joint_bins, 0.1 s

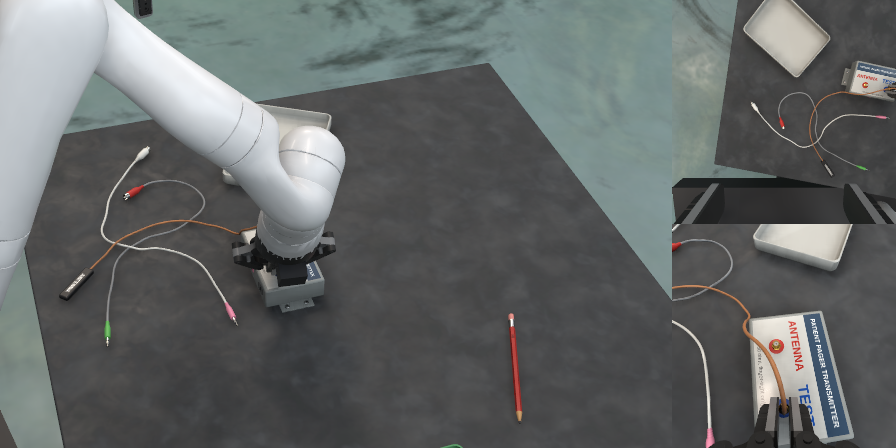R joints 6 28 17 108 -51 52 -65, 527 -230 910, 17 47 -86, 94 -33 0, 7. L joints 32 27 -9 46 4 106 141, 458 39 1180, 0 0 -100, 0 -100 0, 85. Camera 37 -1129 1903, 40 63 -67, 86 -51 4

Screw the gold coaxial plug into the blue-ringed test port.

134 122 130 138 119 113 116 14 128 128 128 128 128 128 128 255
